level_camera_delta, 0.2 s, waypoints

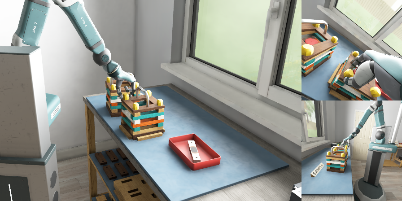R -97 539 1355, -3 99 11, 93 -2 38, 15, tips 14 25 124, 16 67 125, 7 43 73. Base. Camera 714, 1 38 92, 100 -3 0

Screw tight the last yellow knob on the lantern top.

R498500501471453481497t501505500i499501501m499500501 B500500500
